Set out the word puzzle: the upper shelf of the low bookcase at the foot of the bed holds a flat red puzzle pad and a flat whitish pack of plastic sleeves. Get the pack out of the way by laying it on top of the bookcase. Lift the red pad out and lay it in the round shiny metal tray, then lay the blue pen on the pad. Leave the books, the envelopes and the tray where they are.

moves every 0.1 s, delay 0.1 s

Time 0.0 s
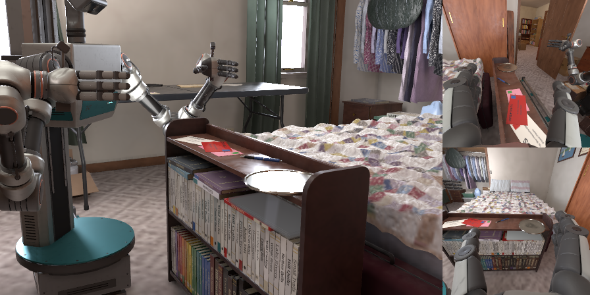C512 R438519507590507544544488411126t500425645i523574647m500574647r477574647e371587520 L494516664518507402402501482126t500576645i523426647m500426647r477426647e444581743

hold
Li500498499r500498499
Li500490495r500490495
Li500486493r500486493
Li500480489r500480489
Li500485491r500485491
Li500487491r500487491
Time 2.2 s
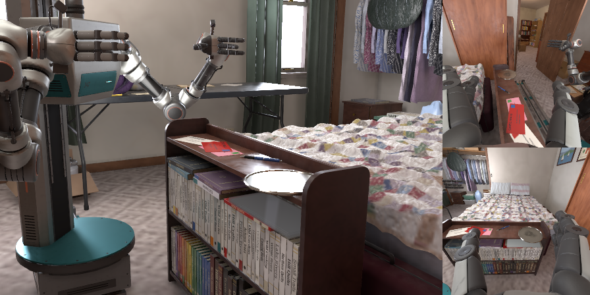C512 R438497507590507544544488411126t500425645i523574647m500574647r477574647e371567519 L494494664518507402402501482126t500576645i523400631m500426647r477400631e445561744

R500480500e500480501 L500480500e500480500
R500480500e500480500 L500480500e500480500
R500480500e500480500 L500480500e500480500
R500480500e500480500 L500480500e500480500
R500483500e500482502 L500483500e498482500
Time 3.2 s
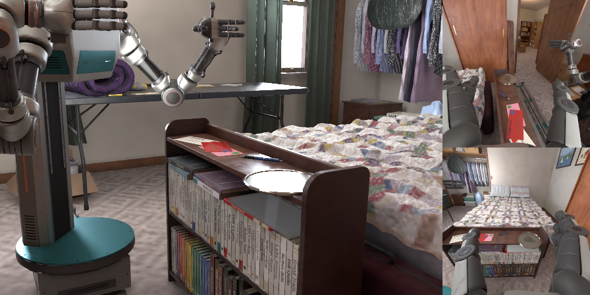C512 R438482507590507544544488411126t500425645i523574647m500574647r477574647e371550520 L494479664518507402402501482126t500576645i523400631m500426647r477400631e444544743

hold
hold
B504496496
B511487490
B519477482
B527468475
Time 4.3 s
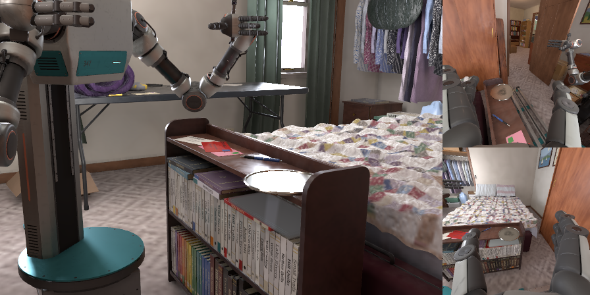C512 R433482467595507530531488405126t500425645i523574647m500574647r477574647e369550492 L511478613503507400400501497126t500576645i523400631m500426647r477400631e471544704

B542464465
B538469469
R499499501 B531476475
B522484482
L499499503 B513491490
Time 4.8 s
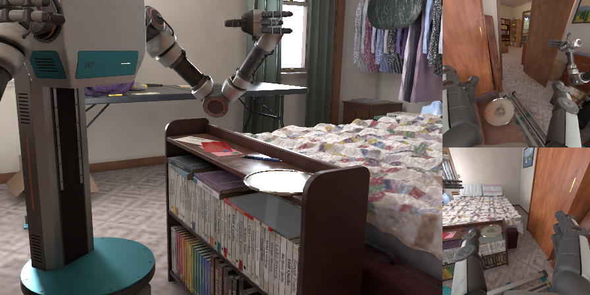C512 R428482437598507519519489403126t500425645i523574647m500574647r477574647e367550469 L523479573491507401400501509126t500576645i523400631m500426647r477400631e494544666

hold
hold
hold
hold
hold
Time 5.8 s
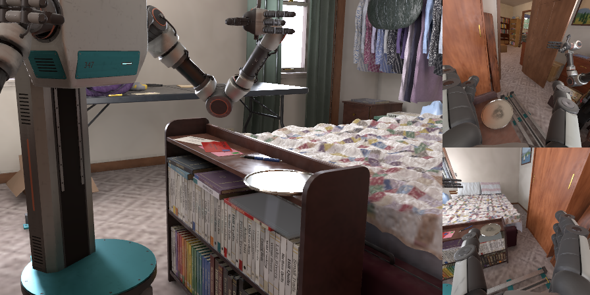C512 R431484438597514517519493402126t500425645i523573647m500573647r477573647e365549465 L523478572492510401401492507126t500575645i523400631m500426647r477400631e498542663

R529518530508502522500t500509503i500495501m500495501r500495501 L495497511509494523500t500498500m500502500
R532524535510504526500t500504500i500496500m500496500r500496500e488482483 L495496511511493526500t500498501m500504501
R533527538511507527500i500496500m500496500r500496500e493478478 L494496511511493527500t500492502i500500499m500513503r500500499
R532530539512510526500t500500498i500497499m500497499r500497499e498476477 L494497511510492527500t500498500i500497497m500501500r500497497
R529533538512512525500t500503498i500495499m500495499r500495499e505476477 L493497510510491527500t500494502i500498498m500508502r500498498
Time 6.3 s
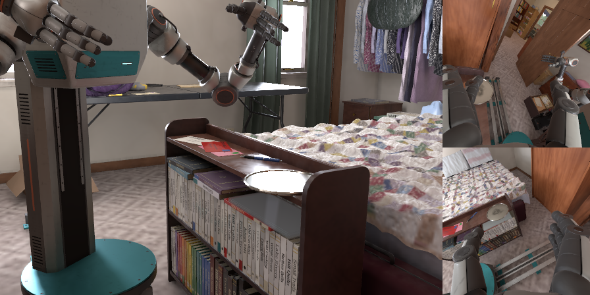C512 R448498457583554514505518402119t500431646i523567647m500567647r477567647e360540456 L520477578496525403416446489114t500569647i523402633m500437649r477402633e503532675

R527535536511514522500t500508499 L493497509510490528500t500502498i500495496m500495497r500495496
R526537535511515518500t500510500i500494500m500494500r500494500e509480482 L494498508510489527500t500501499m500499499
R525541533511516513500t500509500i500495500m500495500r500495500e512491491 L494498508510489526500t500493501i500498498m500511501r500498498
R525544531511516510500t500507500i500492500m500492500r500492500e521509504 L494499507510488526500t500497499i500497497m500501499r500497497
R526547529512516507500t500507500i500495500m500495500r500495500e522524517 L495500506510486526500t500496500i500498498m500503500r500498498
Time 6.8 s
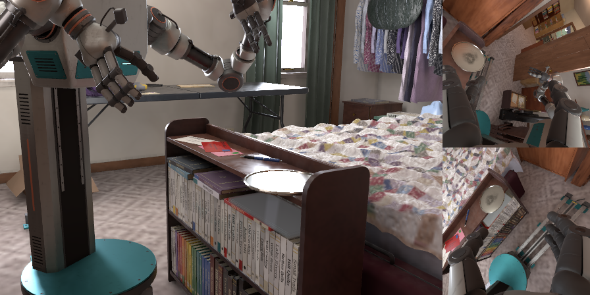C512 R460518474566574507473533409101t500441645i523560647m500560647r477560647e365532449 L517476582499540408453419465109t500566647i523400632m500440649r477400632e506521682

R526549527512515504500t500506500i500495500m500495500r500495500e515532526 L496500505510485526500t500491501i500500499m500511501r500500499
R524551525512513501500t500506500i500495500m500495500r500495500e506536533 L495501505510485525500t500499499i500496497m500499499r500496497
R524552523512512499500t500506500i500495500m500495500r500495500e498536538 L495502504510484524500t500497500i500497497m500505500r500497497
R523552521512511497500t500506500i500495500m500495500r500495500e491533542 L496503503509483523500t500502498i500495495m500494498r500495495
R523553520513509495500t500507499i500495500m500495500r500495500e486530544 L498504502509482523500t500499499i500496497m500501499r500496497
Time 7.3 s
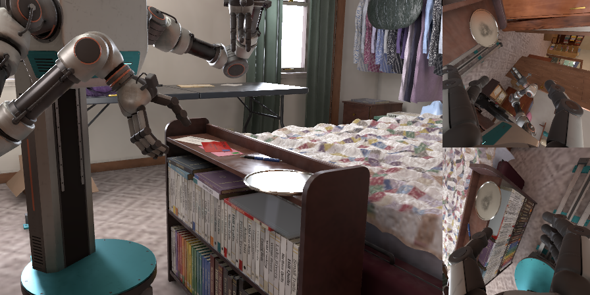C512 R474546488565576508451550429085t500449645i523552646m500552646r477552646e372549464 L514477585502557418507418444100t500561646i523401633m500444648r477401633e510508687

R522555520514507494500i500495500m500495500r500495500e483527545 L498506502509481522500t500490500i500498499m500514500r500498499
R521556519515506494500t500506500i500495500m500495500r500495500e484522544 L499507501509480521500t500496499i500496496m500502499r500496496
R520556518516504493500t500505500i500495500m500495500r500495500e485517541 L499509500509480521500t500494500i500499499m500504500r500499499
R519557518517503493500t500502500i500495500m500495500r500495500e488514537 L500510499509479520500t500501499i500498498m500496499r500498498
R517558518518501492500t500505500i500495500m500495500r500495500e493511532 L501512498509478519500t500502500m500501500
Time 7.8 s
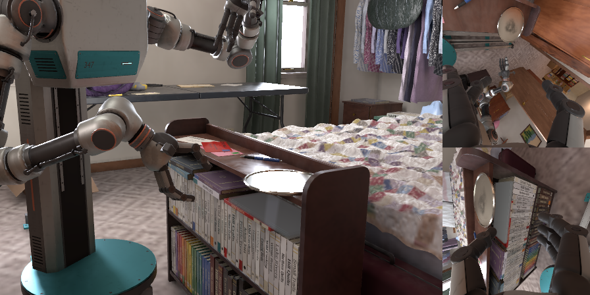C512 R486575499573565521450572452071t500456645i523545646m500545646r477545646e364562487 L514481586504571430559441444090t500556645i523401632m500449647r477401632e514499686

R515558517519500492500t500502500i500495500m500495500r500495500e499509527 L502514498509477518500t500497500i500498498m500509499r500498498
R516554516518499492500t500504500i500495500m500495500r500495500e508509525 L503516497509476517500t500498500i500497497m500499500r500497497
R519547516516498493500t500505500i500495500m500495500r500495500e519509526 L503517497509476517500t500491500i500498498m500507500r500498498
R525532517511498495500t500503500i500499500m500499500r500499500 L503520496509475516500t500496500i500496496m500498500r500496496
R530516518505500497500t500510499i500495500m500495500r500495500 L504522496509475515500t500498500m500501500
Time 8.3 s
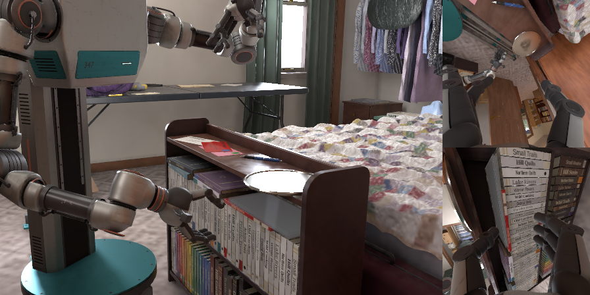C512 R498603511579543543462590479059t500461645i523538646m500538646r477538646e371568504 L515491584507584447595478477081t500552645i523402633m500453647r477402633e519494679

R527505515t500502500i500499500m500499500r500499500 L504525496509474514500i500496496m500501500r500496496
R519501510500500500500t500509499i500495500m500495500r500495500 L505527495509474513500t500496500i500497498m500509499r500497498e505496491
R510500505t500498500i500499500m500499500r500499500 L505530494509473512500i500496496m500502500r500496496e504497491
L506532494509473511500t500494500i500497497m500506500r500497497e504504487
Ri500501500m500501500r500501500 L506536494509473510500t500487499i500501501m500515498r500501501e504503488
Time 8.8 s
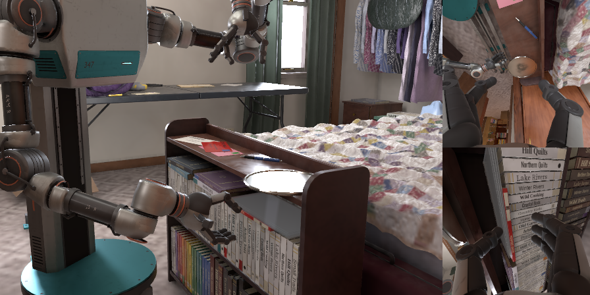C512 R507604516580542543463591480051t500466644i523535646m500535646r477535646e379569506 L518505582507593464598500520074t500549645i523399631m500457647r477399631e521494675

L507540494510473510500t500497499i500498499m500502496r500498499e504500489
L507543493510473509500t500498498
L507546493511473508500t500499500i500499499m500496500r500499499
L508551494512473507500t500490498i500502501m500511499r500502501e502515481
L509554494512474505500t500497494i500499499m500501495r500499499e503509484
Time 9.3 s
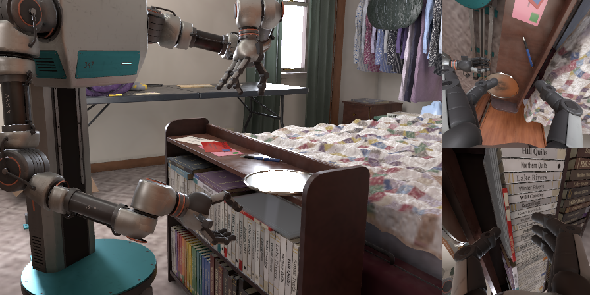C512 R506605516580542543463591480054t500463644i523535646m500535646r477535646e379568506 L522532579503599489571506571060t500541644i523400631m500463644r477400631e523500664

L507552496509479503500t500499493e500512487
L504547497506486502500t500499499m500500499e497517491
L502544499503493501500t500491498i500500499m500514496r500500499e495518496
L501540499501497500500t500500499i500497497m500499500r500497497e495515500
L500531500t500498500i500499499m500504498r500499499
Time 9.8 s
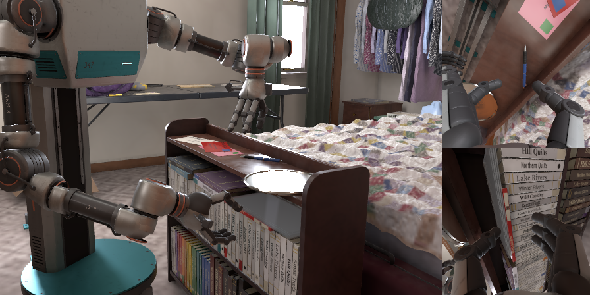C512 R506605516580542543463591480054t500463644i523535646m500535646r477535646e379569506 L524556578500600500552500586045t500535639i523402633m500472639r477402633e522506660

L500521500t500507499i500495496m500490500r500495496
L500511500t500505499i500497498r500497498
Lt500504498i500496496r500496496
Li500497497r500497497
hold
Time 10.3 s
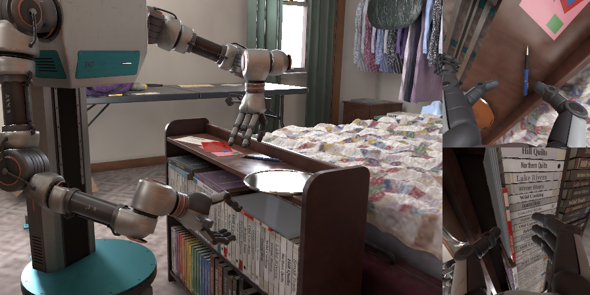C512 R506605516580542543463591480054t500463644i523535646m500535646r477535646e379569506 L524564578500600500551500586059t500539637i523399630m500463638r477399630e521510660

hold
R508501504
R516502509
R521503511
R523503512
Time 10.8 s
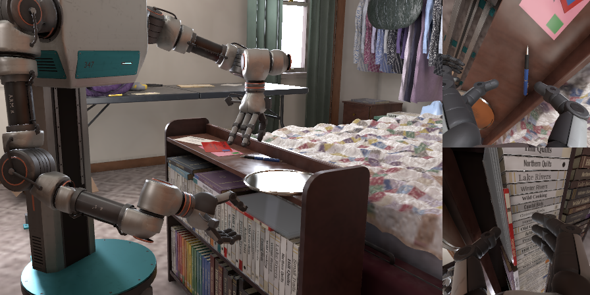C512 R512605519580542543463591480054t500463644i523535646m500535646r477535646e385568508 L524564578500600500551500586060t500540637i523398629m500463638r477398629e521510660

R523503513
R523503513
R520505511
R515509508
R508511504
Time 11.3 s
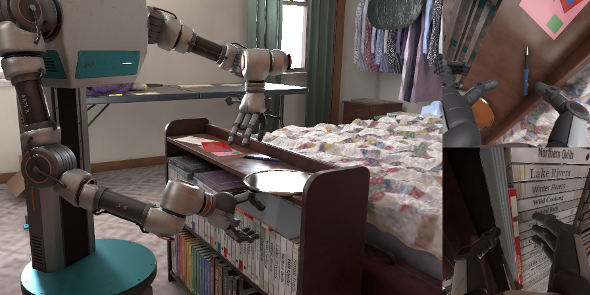C512 R523608525580542543463591480054t500463644i523535646m500535646r477535646e396567511 L524564578500600500551500586060t500540637i523398629m500463638r477398629e521510660

R502511501
R500509501
R499506500 L500502500
R495504498t500507500 L501508501500500501500
R491504496t500509500 L501515501
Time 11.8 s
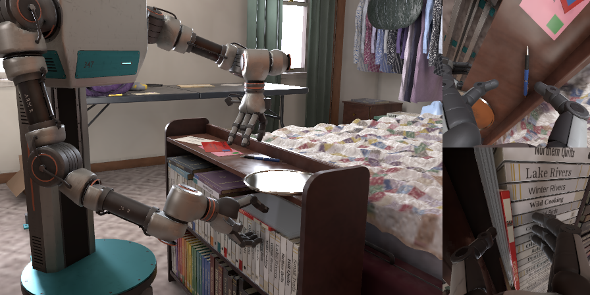C512 R524610525580541543464591480061t500457645i523535646m500535646r477535646e398567513 L524565578500600500551500586060t500540637i523398629m500463638r477398629e521510660

R489503494t500511500 L500520501
R488503494t500512500e489503499 L499522501
R487502494t500514500e488503500 L500519500
R488500494t500504500 L501514500
R490498495501500499500t500505499i500498500m500498500r500498500 L500511500
